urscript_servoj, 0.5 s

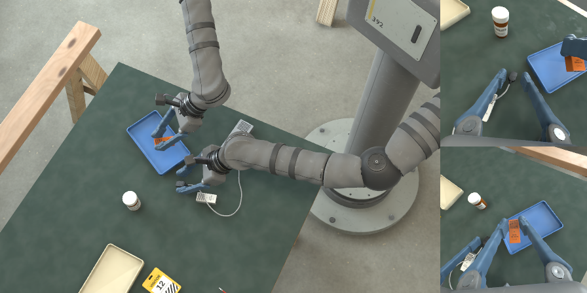R joints 93 40 -113 99 -160 82 77, 682 -268 916, 62 -26 -74, -40 -91 -2, 24. L joints 75 2 -99 62 -139 44 -150, 700 -156 845, 54 -42 -73, -62 -79 0, 36. Camera 886 388 2211, -22 -37 -90, -76 65 -8
servoj([1.6279, 0.6918, -1.9754, 1.7290, -2.7925, 1.4290, 1.3447]) # right
rq_move(206) # right
servoj([1.3124, 0.0282, -1.7260, 1.0899, -2.4213, 0.7757, -2.6196]) # left
rq_move(182) # left

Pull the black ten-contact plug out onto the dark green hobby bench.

rq_move(255) # right
servoj([1.3847, 0.1108, -1.7268, 1.2514, -2.4368, 0.8495, -2.5793]) # left
rq_move(100) # left
